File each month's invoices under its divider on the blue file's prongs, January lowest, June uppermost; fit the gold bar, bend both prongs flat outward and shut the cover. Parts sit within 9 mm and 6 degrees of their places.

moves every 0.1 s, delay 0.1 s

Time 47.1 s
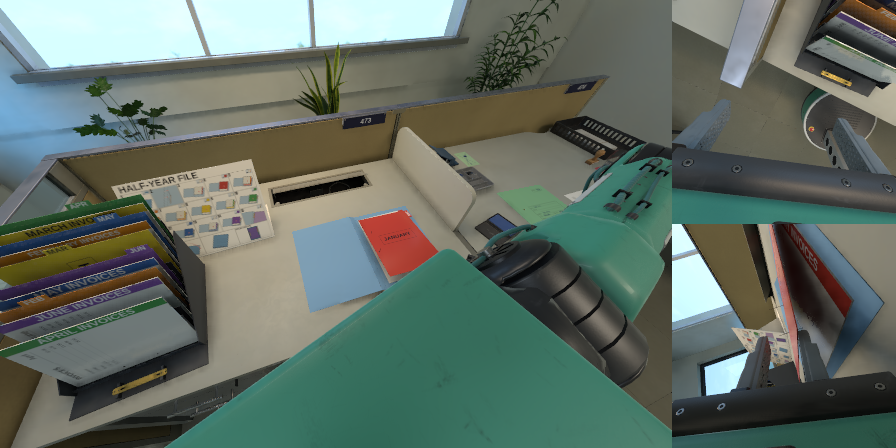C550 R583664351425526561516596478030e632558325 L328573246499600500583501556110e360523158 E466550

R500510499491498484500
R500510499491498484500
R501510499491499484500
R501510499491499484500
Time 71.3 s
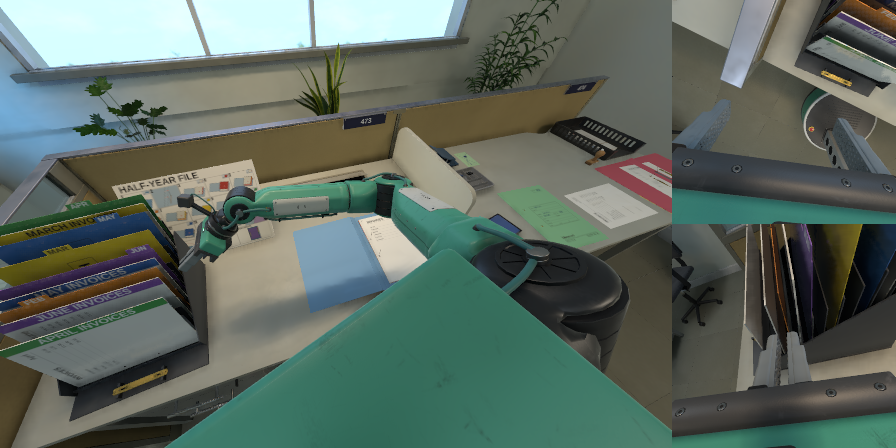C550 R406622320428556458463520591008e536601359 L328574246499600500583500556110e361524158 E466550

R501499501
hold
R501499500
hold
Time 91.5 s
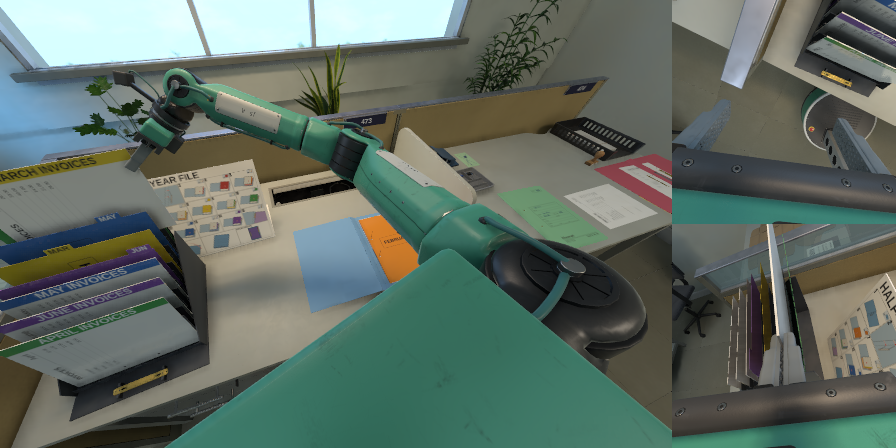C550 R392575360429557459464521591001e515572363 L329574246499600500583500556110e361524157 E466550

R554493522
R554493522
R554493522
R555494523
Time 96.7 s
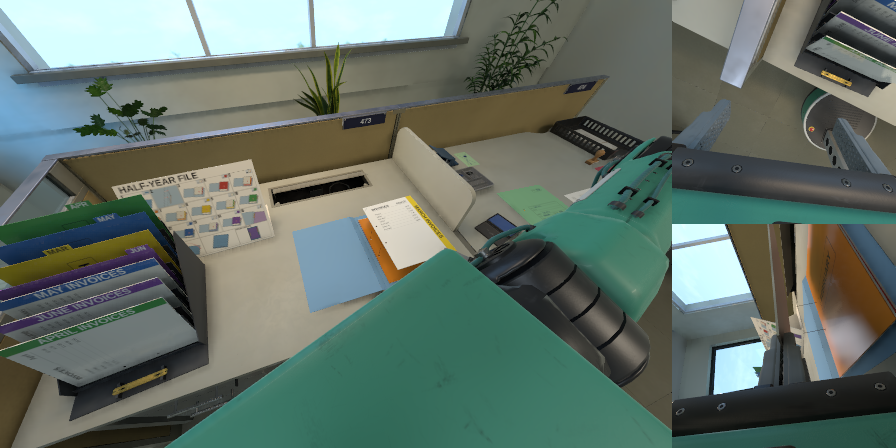C550 R586653352422507562507600497001e632557325 L328573246499600500583500556110e360523158 E466550

R494504499
R488509499501501500500
R490511500
R496510499501500500500
R500510499
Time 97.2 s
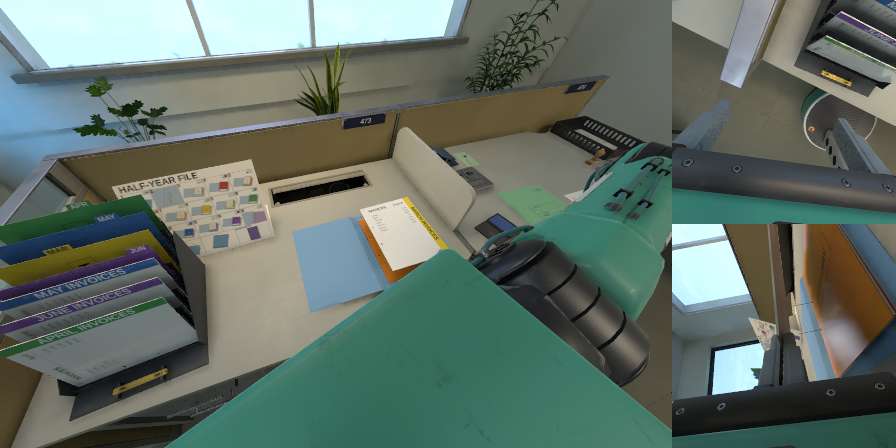C550 R583657352422507563507600497001e631562326 L328573246499600500583500556110e360523158 E466550

R500510499
R501510499
R501509499499500500500
R500505498493501500500
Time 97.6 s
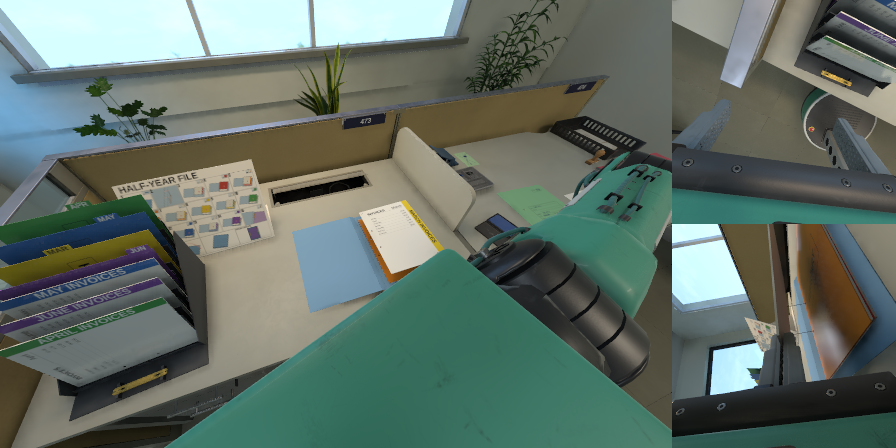C550 R583662352422508562507600497001e630566327 L328573246499600500583500556110e360523158 E466550

R499501498488502500500
R499498498490502500500
R499498498496501500529
R500499499
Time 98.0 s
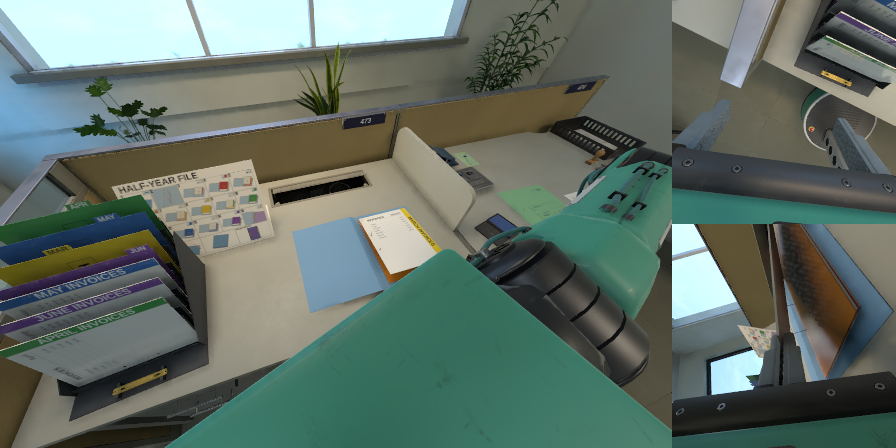C550 R582662352424516562508598484005e631562326 L328573246499600500583500556110e360523158 E466550

hold
hold
R500500499499500499500
R500503499496499494500
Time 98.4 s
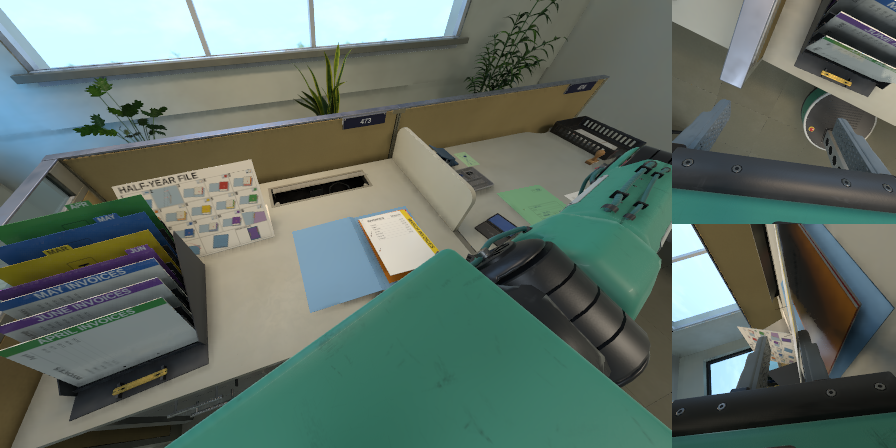C550 R582663352424517562508598483030e631562326 L328573246499600500583500556110e360523158 E466550

R500507500493499488500
R500509500491499484500
R500509499490498484500
R501509499490498484500
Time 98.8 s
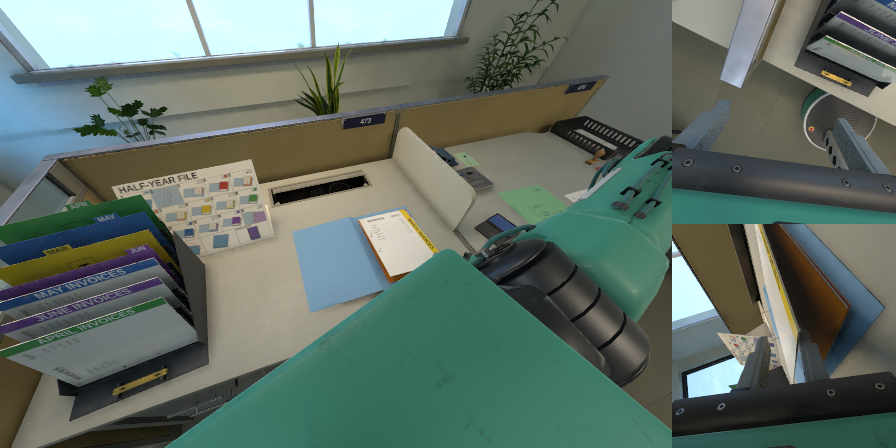C550 R582666352427536559525593474030e632554324 L328573246499600500583500556110e360523158 E466550

R501509499491499484500
R501509498491499484500
R503508497491499486500
R508504493494499491500
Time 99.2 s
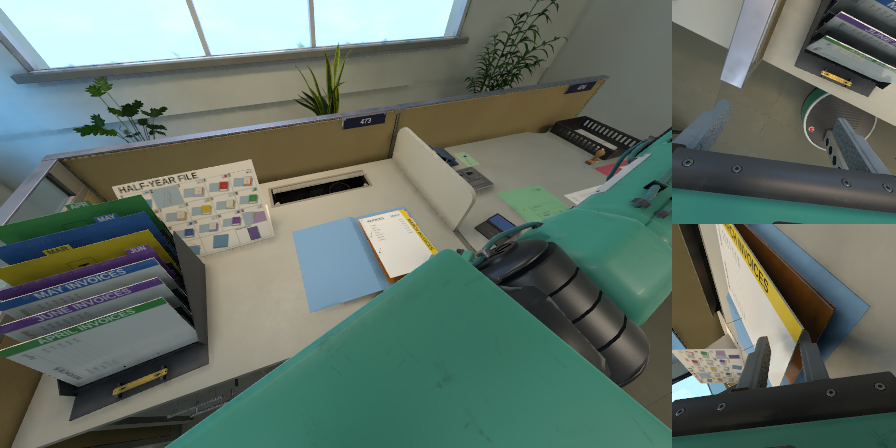C550 R582670351437559551545581462030e633546322 L328573246499600500583500556110e360523158 E466550

R513500488
R517493486e502491494
R517485487
R515474489
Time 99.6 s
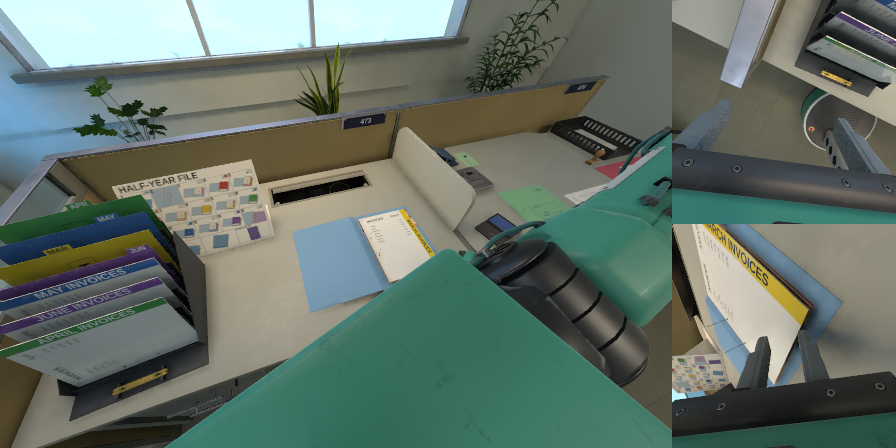C550 R588669347440564549550577460030e634541320 L328573246499600500583500556110e360523158 E466550

R513469489
R507478493
R502491497
hold
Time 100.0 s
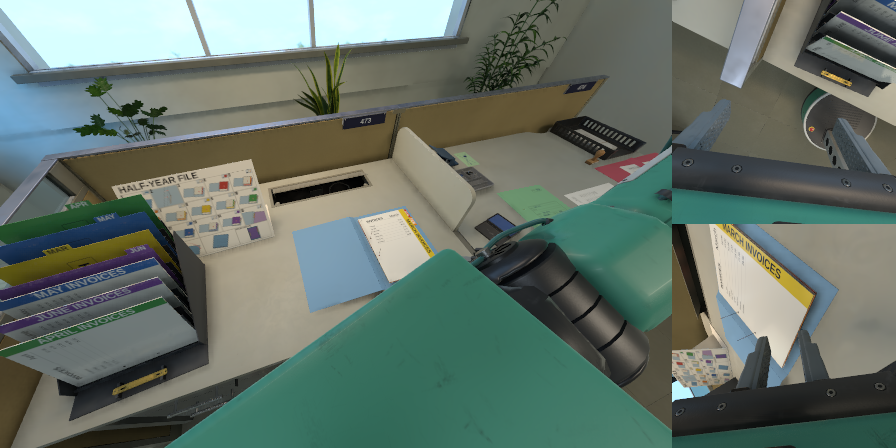C550 R592659344440564549550577460030e634532317 L328573246499600500583500556110e360523159 E466550

hold
hold
hold
R481492509504493500500
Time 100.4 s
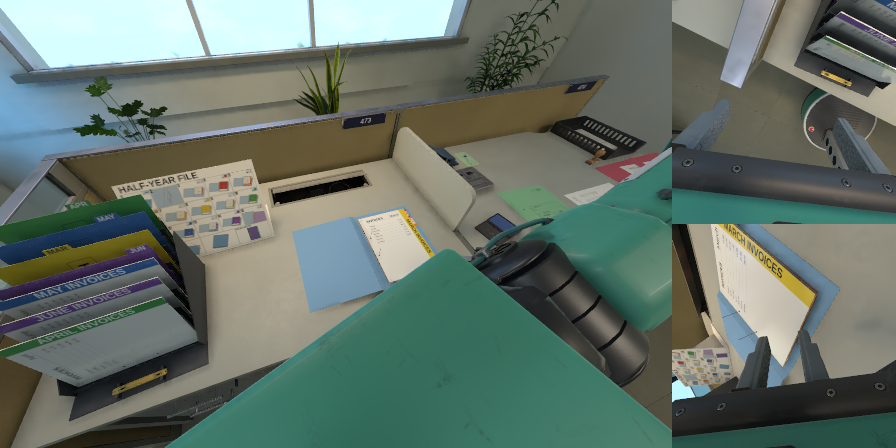C550 R592659344440564549550577460030e633532317 L328573246499600500583501556110e360523158 E466550

R462485518509487500500
R453481523511484500500
R454482522511483500500
R454481522511483500500
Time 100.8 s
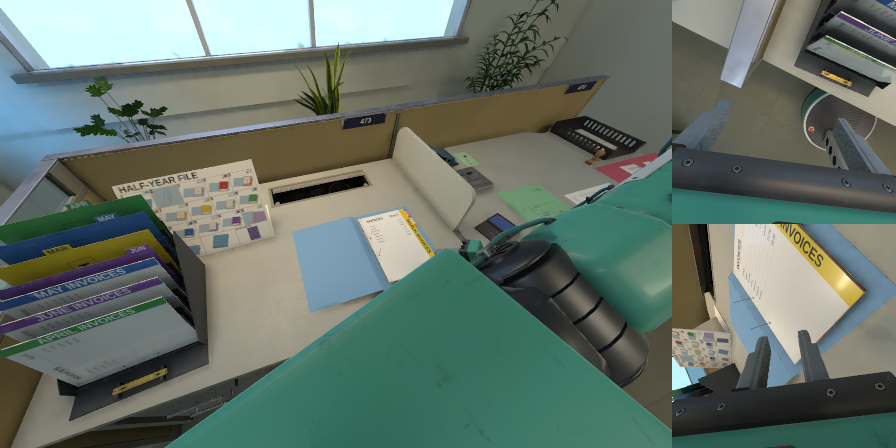C550 R574653352431558543556581482030e634532316 L328573246499600500583500556110e360523158 E466550

R453482522511483501500
R454482522511484501500
R454482522511484500500
R455481522511484500500
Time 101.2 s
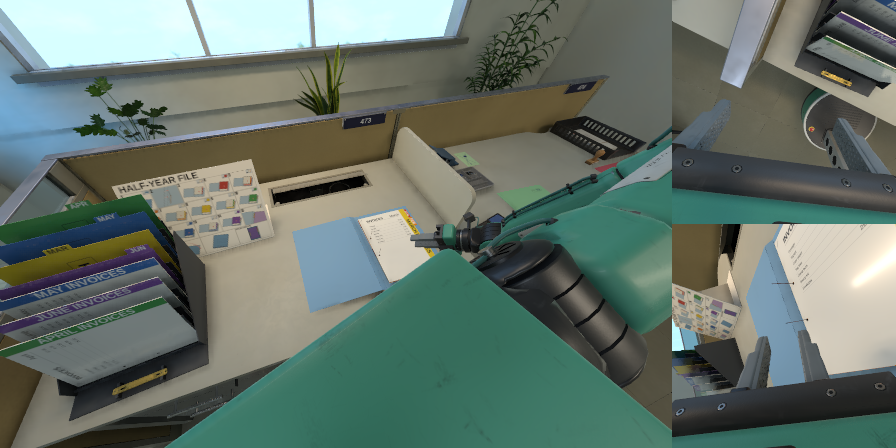C550 R557646361422552535557582506030e634536318 L328573246499600500583500556110e360523158 E466550

R455481521511483501500
R455482521510483501500
R455482521510484500500
R455482521511484500500
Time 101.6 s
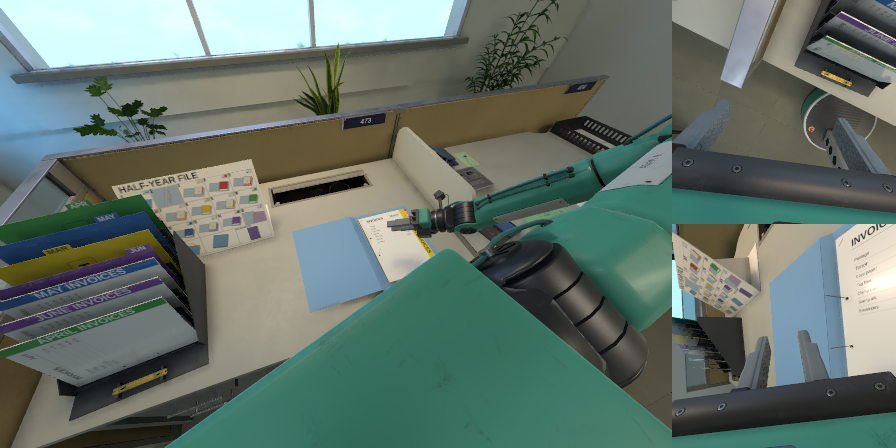C550 R538639370415547522552579532030e632543323 L328573246499600500583500556110e360523158 E466550

R455482521511484501500
R455482520511484501500
R457482520511484501500
R458483520511484500500
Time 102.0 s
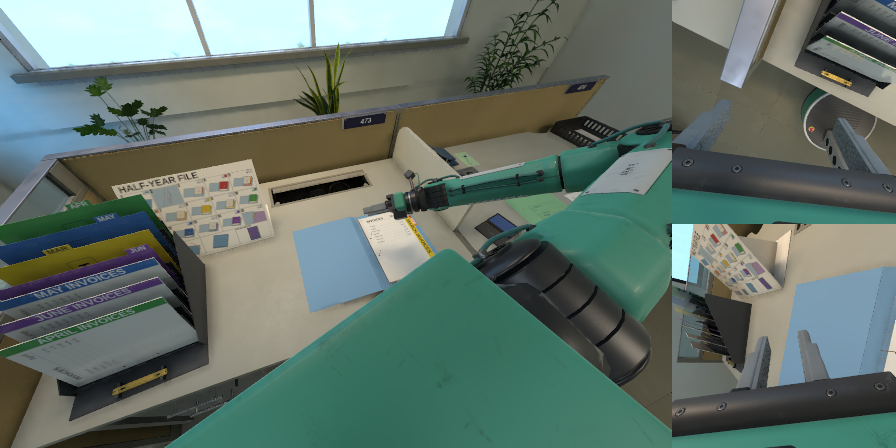C550 R519632379411544509542572555030e629557329 L328573246499600500583500556110e360523158 E466550

R457483521511484500500
R456483520511484500500
R456484518510484500500
R456484513510485500500
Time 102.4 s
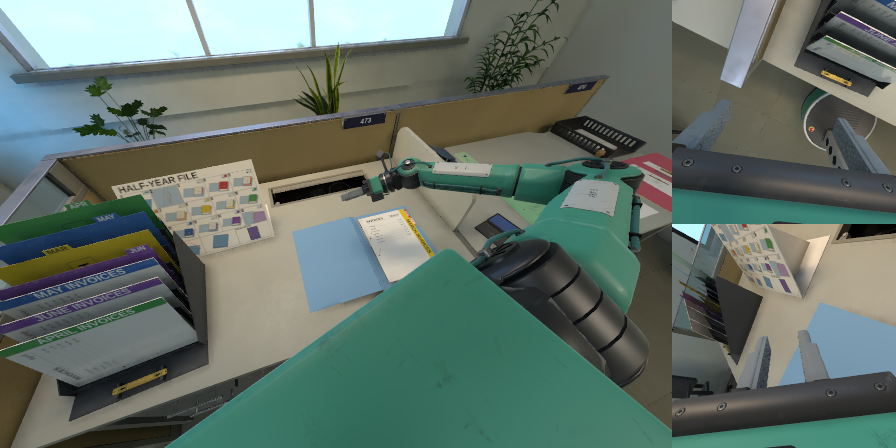C550 R500625387410544494526562574030e619580337 L328573246499600500583501556110e360523158 E466550

R456485509510486500500
R456485504510487500500
R456485501509487500479
R457486496508488500500
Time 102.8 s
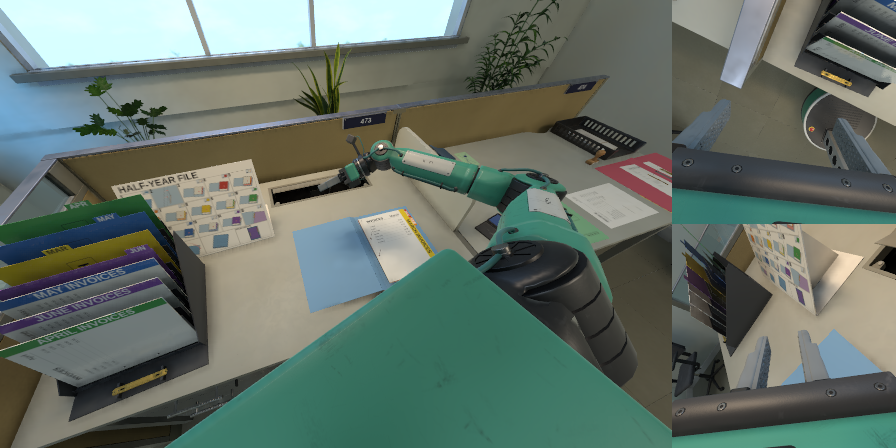C550 R482619391413546482510551585026e603591347 L328573246499600500583500556110e360523158 E466550

R457487492508489500500
R457488487507489500500
R457488483507490500500
R457489479506491500500e463502515
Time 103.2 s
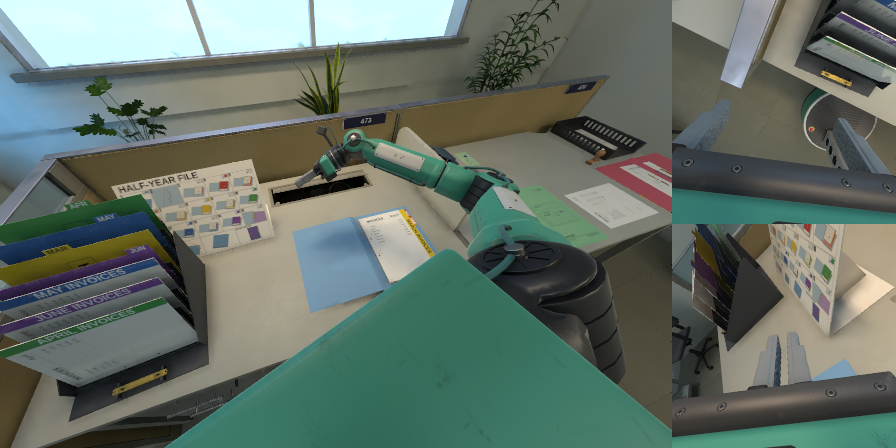C550 R463614388417548473495542591008e586595354 L328573246499600500583500556110e360523158 E466550

R458489475506491501500
R458489470505492501500
R458490466505493500500
R457490464505493500500
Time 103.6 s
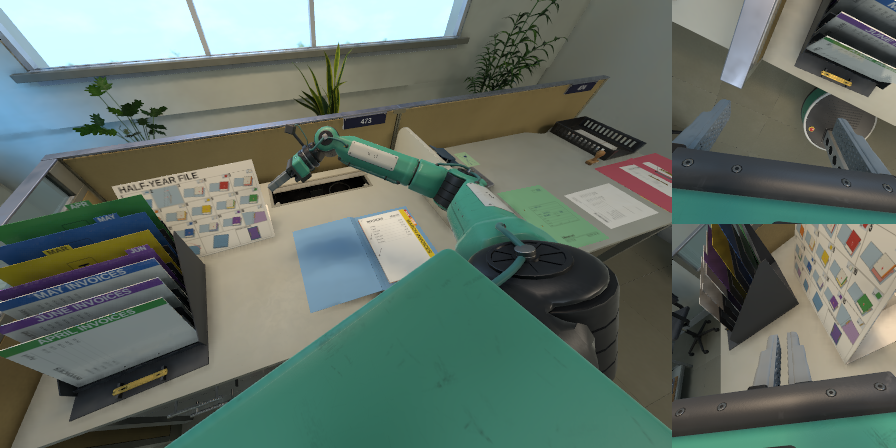C550 R445610377420551467483534592008e572596359 L328574245499600500583500556110e361524157 E466550

R457490464504493500500
R458491463504494500500
R459491463505494501500
R458491463505494501500
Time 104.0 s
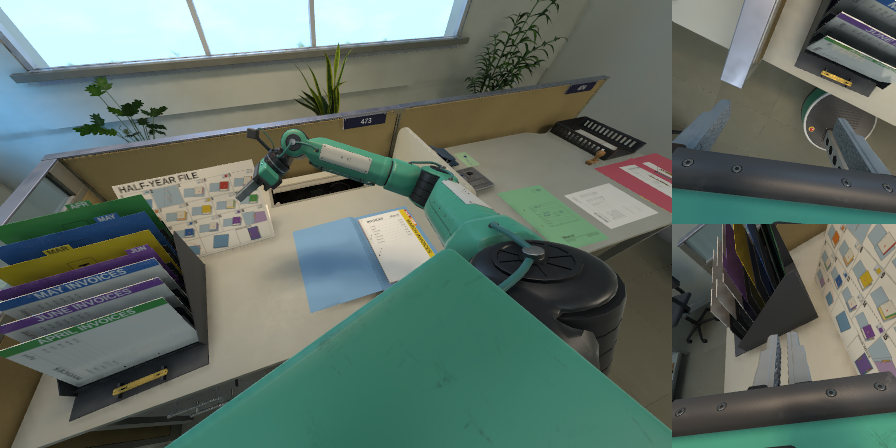C550 R427607362424553463475528592008e556596362 L328574245499600500583500556110e361524157 E466550

R458491463504493500500
R459492464504493500500
R460496465504494500500
R462509470
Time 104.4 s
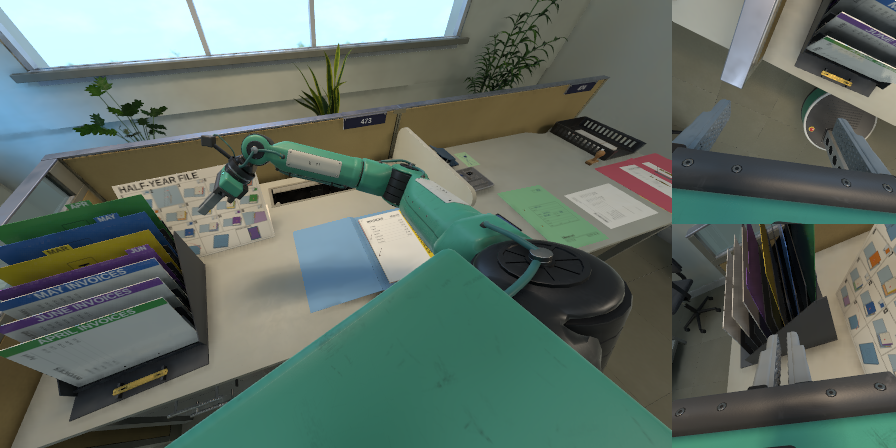C550 R409604347428556459465523591008e537594362 L328574245499600500583500556110e361524158 E466550

R467523477501498500500
R480521487
hold
hold
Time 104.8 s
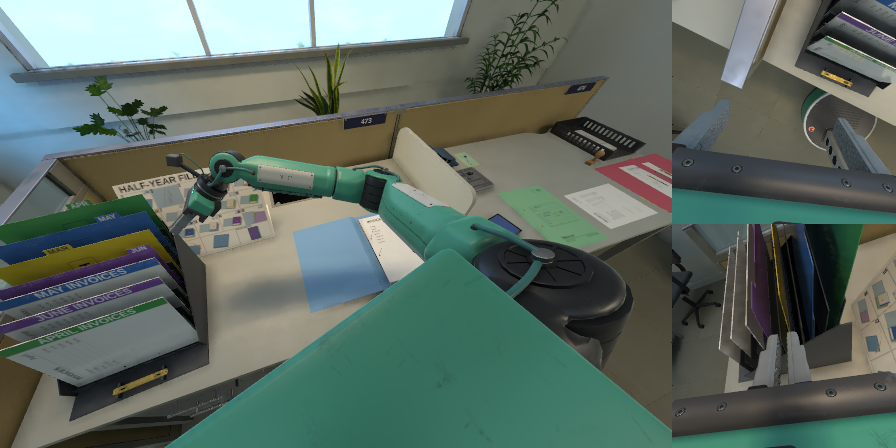C550 R397611339429556458463521590008e528597359 L328574246499600500583500556110e361524158 E466550

hold
hold
hold
hold
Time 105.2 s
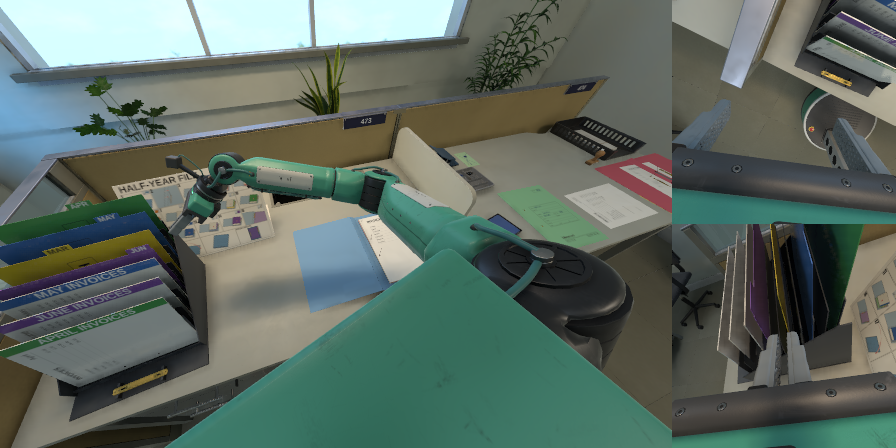C550 R397611339429556458463521590008e527597359 L328574246499600500583500556110e361524158 E466550

R502499500
R503499500
hold
hold
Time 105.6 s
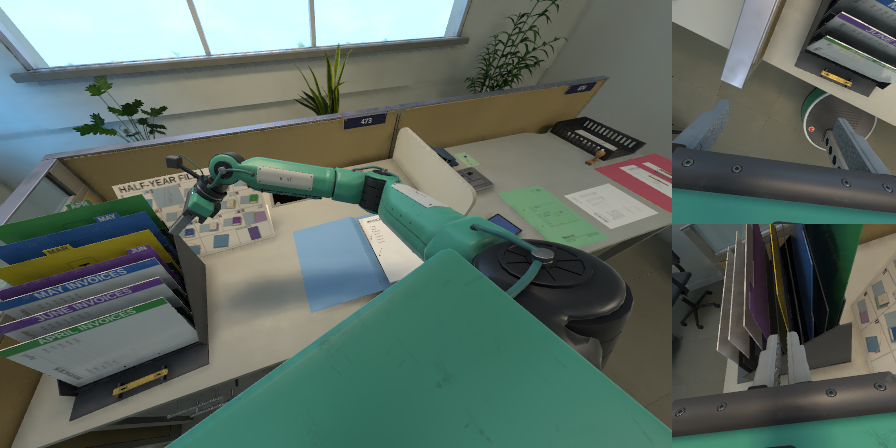C550 R397611339429556458463521590008e528597359 L328574246499600500583500556110e361524158 E466550

hold
R491502495501500501500
R482505490
R479506488
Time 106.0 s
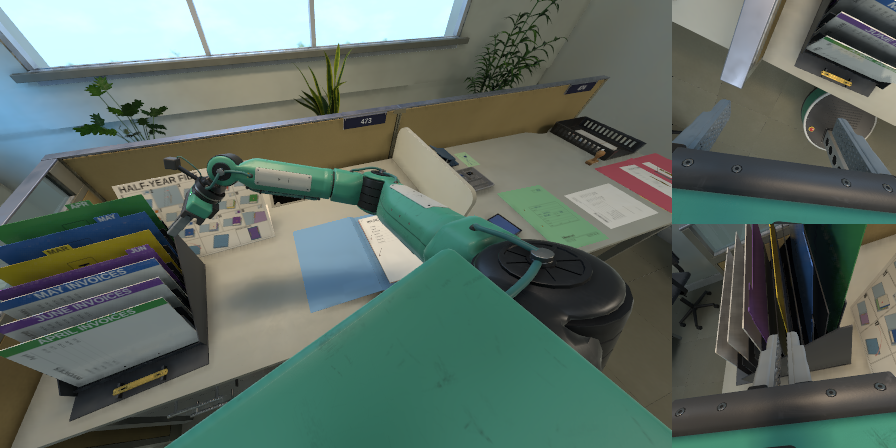C550 R392613336429556458463520590008e524598358 L328574245499600500583500556110e361524157 E466550

R481506490
R482505491
R484505491
R491503494
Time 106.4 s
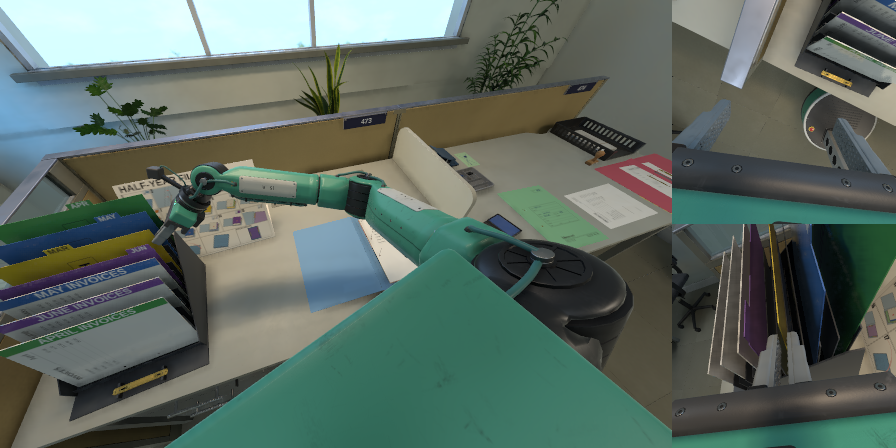C550 R385615333429556458463520591008e517598355 L328574246499600500583500556110e361524158 E466550

R498500497
hold
hold
hold
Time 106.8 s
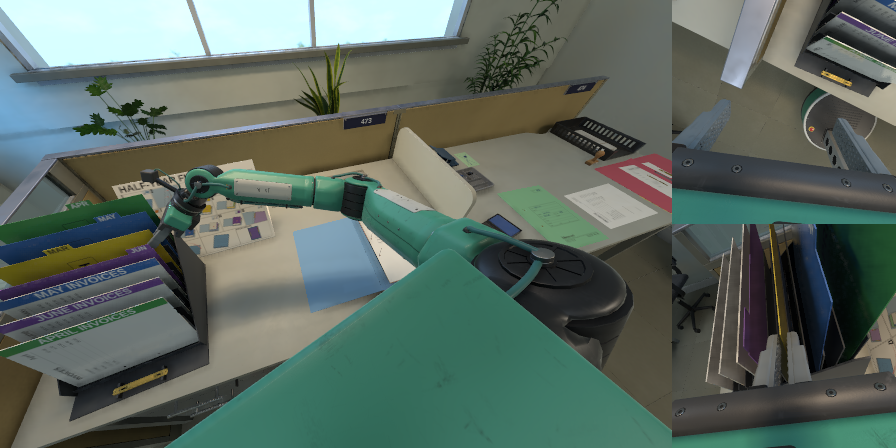C550 R384615332429556458463520591008e516598355 L328574246499600500583500556110e361524158 E466550

R501499500500500500492
hold
hold
hold
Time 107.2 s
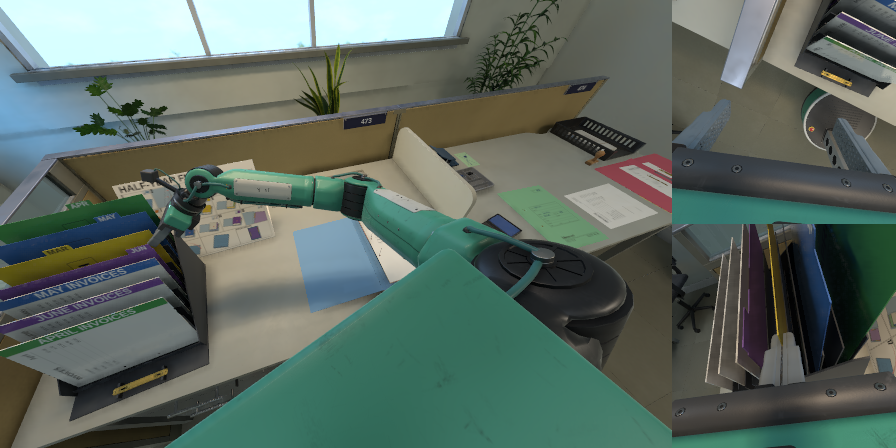C550 R384615333429556458463520591000e516598355 L328574246499600500583500556110e361524158 E466550

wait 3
R500476504
R498453509
R496440511
R498443511
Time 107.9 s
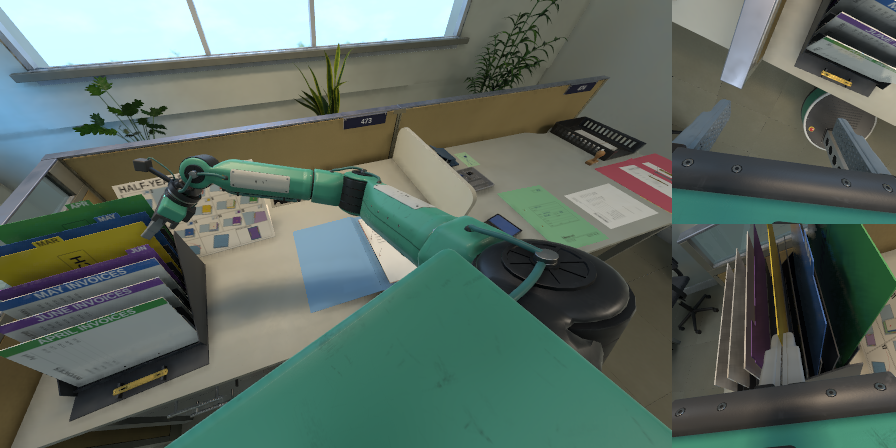C550 R383603335429556458463520591000e513590357 L328574246499600500583500556110e361524157 E466550

R507451512
R520461515
R536475519
R548486522
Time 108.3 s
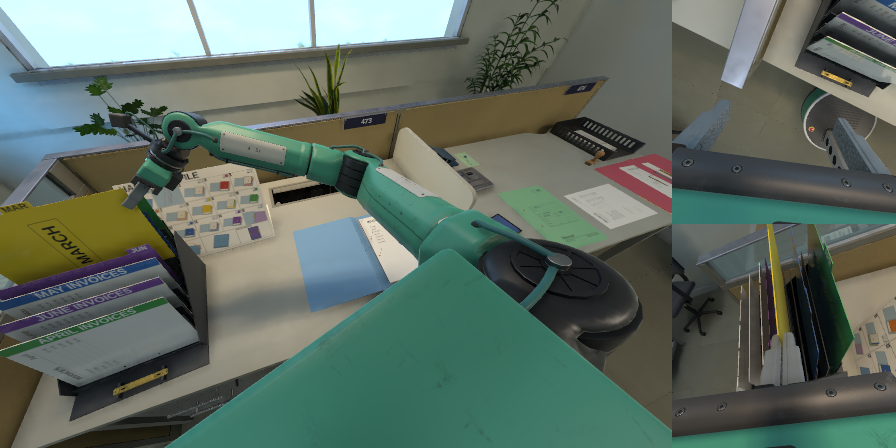C550 R390584342429557458463520591000e518582362 L329574246499600500583500556110e361524158 E466550

R554492523
R554494523
R554494522
R554494522
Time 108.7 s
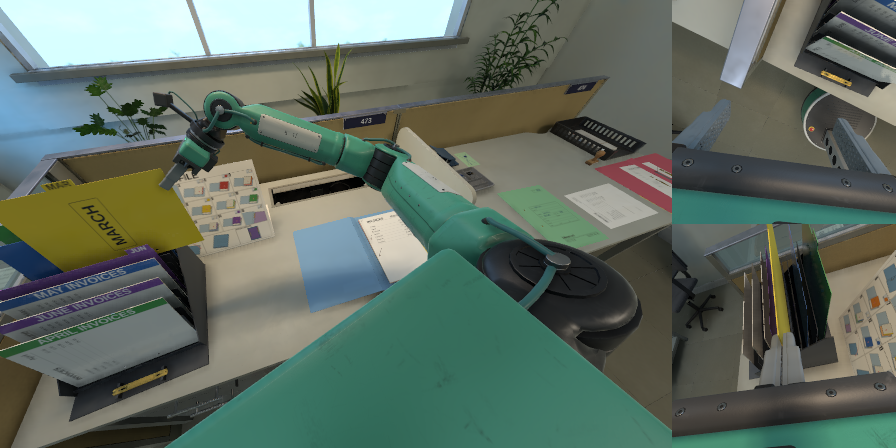C550 R409582350429556459463520591000e538583366 L328574245499600500583500556110e361524157 E466550

R554494523
R555494523
R555494523
R555494523
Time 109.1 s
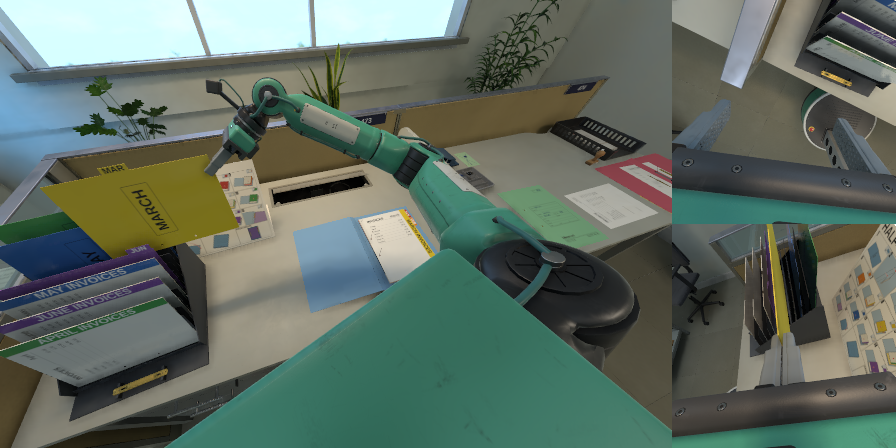C550 R431579360429556459463520591000e558583366 L328574245499600500583500556110e361524157 E466550

R555494523
R555495523499500501500
R554498521498501501500
R553503519497503502500
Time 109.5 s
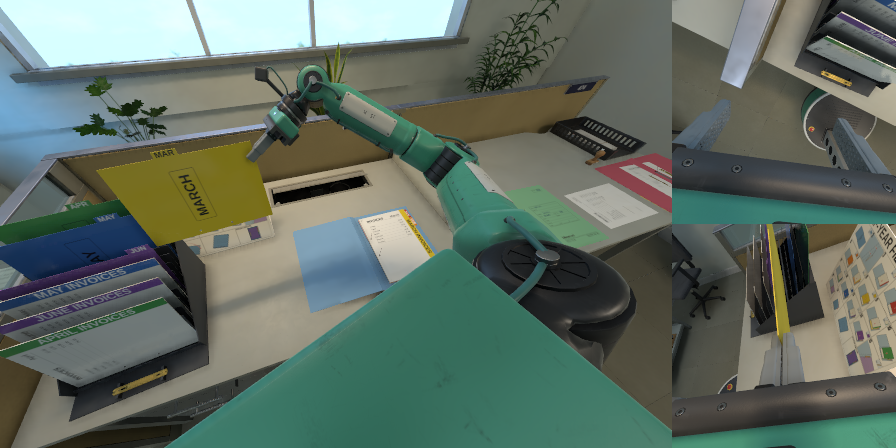C550 R453577369428556458463520591000e576582363 L328574245499600500583500556110e361524157 E466550

R552511516494506503500e549499482
R552518513492509503500
R551522511490510504500
R550524510490511504500
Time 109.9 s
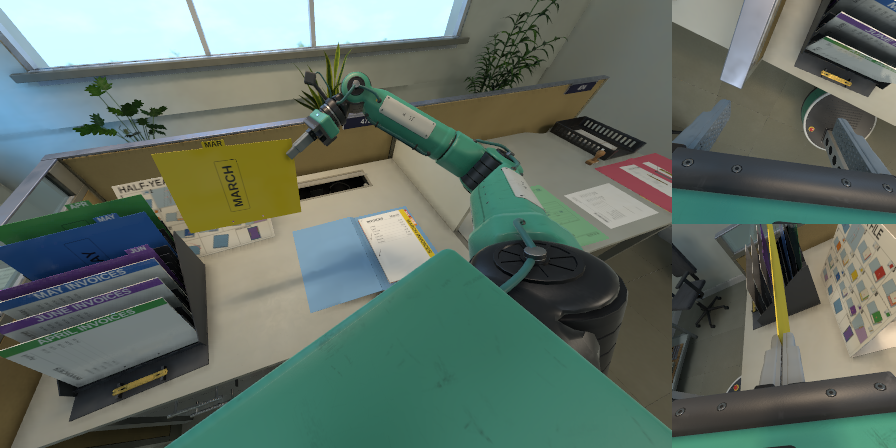C550 R475582376422549461472527592000e599582353 L328573245499600500583500556110e361524157 E466550

R549524509490511504500
R549523507490511505500
R548523504489511505500
R547523501489512505500
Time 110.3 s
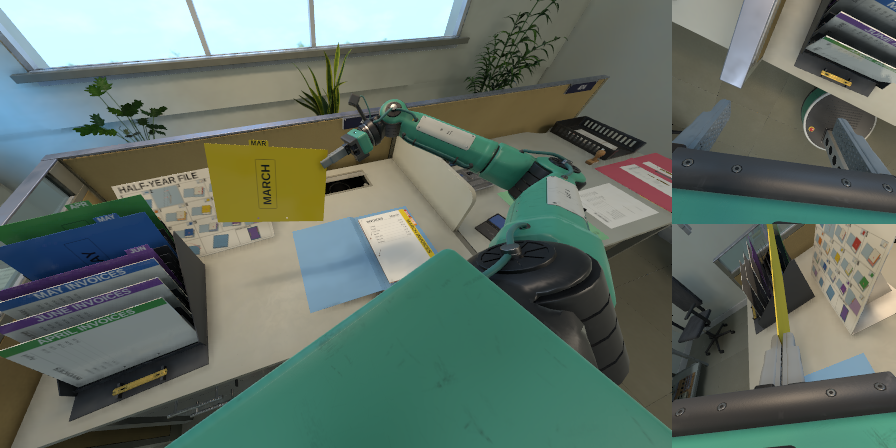C550 R497594380412536469485542590000e619575339 L328573246499600500583500556110e360524158 E466550

R545521498488512505500
R543521495488512505500
R541520491488512505500
R540519488488513505500e510451485
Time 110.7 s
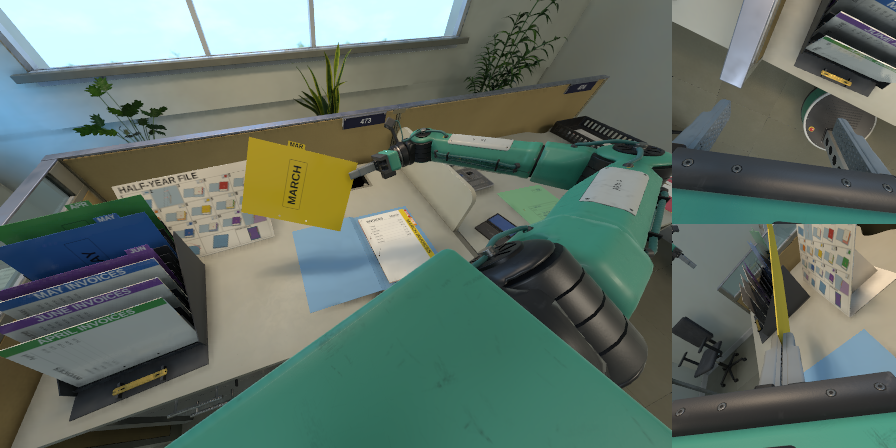C550 R515603378405525480497556583000e629555329 L328573246499600500583500556110e360523158 E466550

R539518486487514505500e507460485
R539517483487514505500
R538518482487513506500
R538517482487513506500
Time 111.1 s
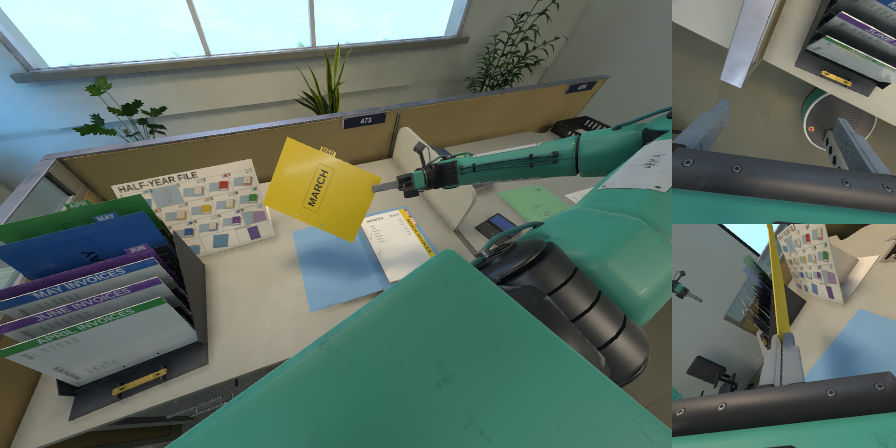C550 R531610372401515496508571570000e631539323 L328573246499600500583500556110e360523158 E466550

R538518482487513506500
R538518481487514506500
R537518481487514506500
R538519482487513505500
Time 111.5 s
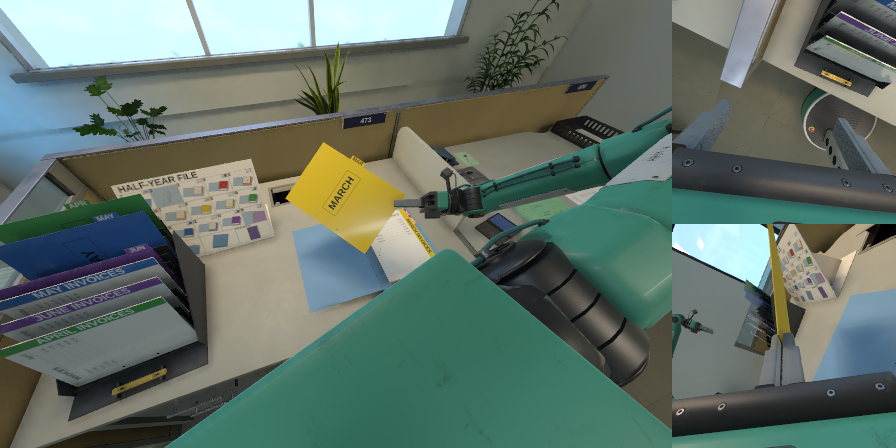C550 R547618365401507515514584553000e632534321 L328573246499600500583500556110e360523158 E466550

R538518482487513505500
R539519482487513506500
R538519482487513506500
R539520482487514506500
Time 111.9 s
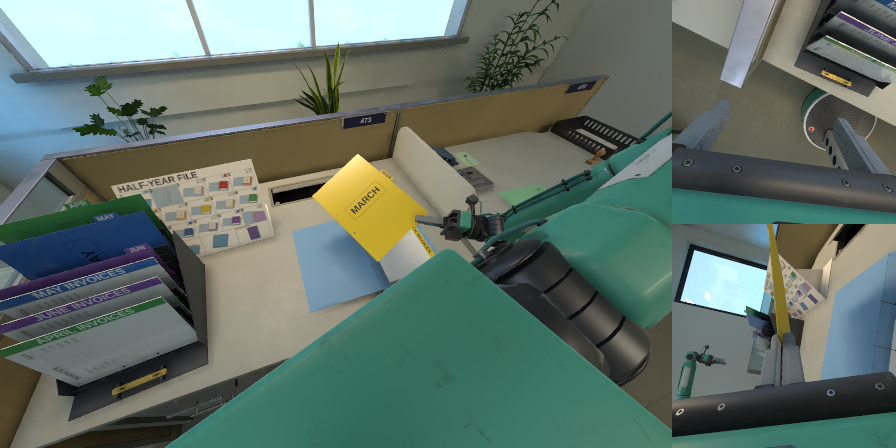C550 R561625359405504530516592536000e632535321 L328573246499600500583500556110e360523158 E466550

R539519482487514506500
R539519482488514506500
R539520481488514506500
R538521482487513506500
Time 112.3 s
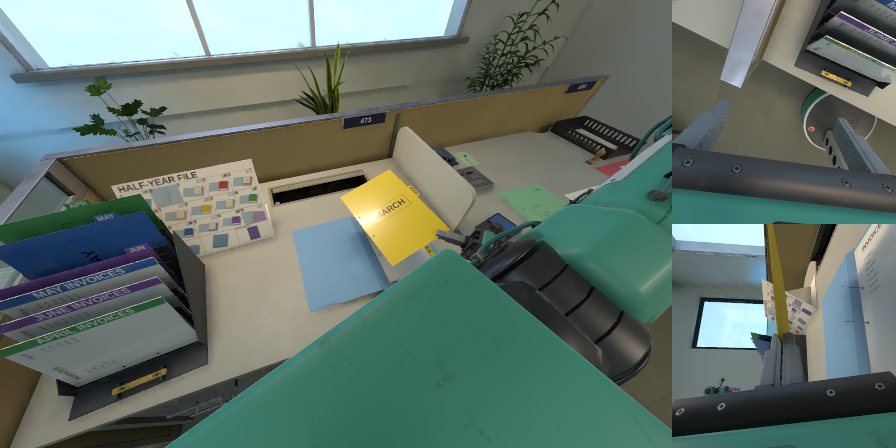C550 R578633352413504549513598515000e632540323 L328573246499600500583500556110e360523158 E466550

R532523487488512505500
R523526494491510504500
R505533506494506503500
R490536516
